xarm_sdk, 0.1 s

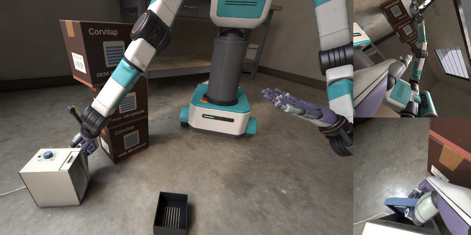R 525 -538 119, 54 -55 -64, -82 -16 -55, 23, tips 16 29 121, 21 67 123, 3 66 123, -12 65 119, -27 68 108. L 420 187 456, 4 -35 93, 33 89 32, 27, tips 56 -104 74, 27 -141 92, 5 -150 97, -17 -142 92, -40 -121 80. Camera 919 -44 575, -85 -19 -49, -24 97 5
right.set_servo_cartesian([524.6, -538.0, 119.4, -139.3, -32.6, -103.7])
right.set_gripper_position(206)
right.move_thumb(15.7, 29.0, 121.0)
right.move_index(20.6, 66.6, 122.6)
right.move_middle(3.3, 66.4, 122.6)
right.move_ring(-12.1, 64.6, 119.4)
right.move_little(-27.2, 68.1, 107.9)
left.set_servo_cartesian([419.8, 186.7, 456.3, 18.8, 9.0, -17.6])
left.set_gripper_position(243)
left.move_thumb(55.7, -103.6, 74.4)
left.move_index(26.9, -140.6, 91.6)
left.move_middle(4.9, -149.7, 97.2)
left.move_ring(-17.2, -141.7, 92.3)
left.move_little(-40.0, -121.0, 80.2)

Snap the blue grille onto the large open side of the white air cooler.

right.set_servo_cartesian([524.3, -539.1, 120.1, -136.7, -32.4, -106.1])
right.set_gripper_position(272)
right.move_thumb(14.7, 25.0, 122.0)
right.move_index(20.6, 72.6, 122.6)
right.move_middle(4.3, 70.4, 122.6)
right.move_ring(-12.1, 71.6, 119.4)
right.move_little(-27.2, 73.1, 107.9)
left.set_servo_cartesian([419.7, 186.7, 456.3, 18.8, 9.0, -17.6])
left.set_gripper_position(244)
left.move_thumb(55.3, -103.7, 74.4)
left.move_index(26.8, -140.6, 91.7)
left.move_middle(4.7, -149.0, 97.8)
left.move_ring(-17.1, -141.6, 92.4)
left.move_little(-40.0, -120.5, 79.9)
